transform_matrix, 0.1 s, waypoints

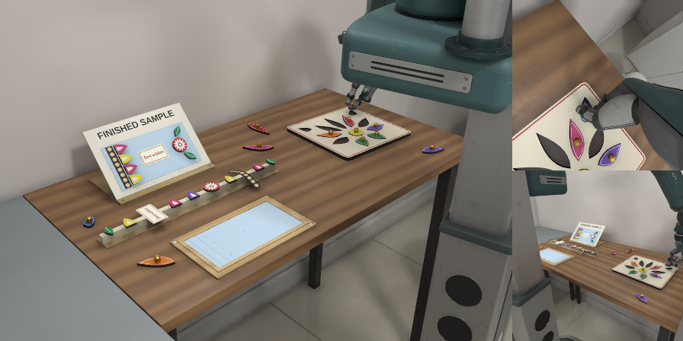R 399 -459 41, 7 60 -79, -10 -79 -61, 0, tips 45 46 119, 21 45 120, 5 40 64. Base. Camera -256 961 671, 51 -72 -48, -82 -58 0
matrix: 0.992 -0.105 0.074 0.399 -0.128 -0.788 0.602 -0.459 -0.005 -0.607 -0.795 0.041; gripper: 0.000; thumb: 0.045 0.046 0.119; index: 0.021 0.045 0.120; middle: 0.005 0.040 0.064
base: 0.000 0.000 0.000

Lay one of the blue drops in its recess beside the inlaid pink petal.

matrix: 0.989 -0.118 0.087 0.399 -0.146 -0.793 0.592 -0.464 -0.001 -0.598 -0.801 0.039; thumb: 0.043 0.047 0.119; index: 0.020 0.045 0.120
base: 0.001 0.000 -0.001
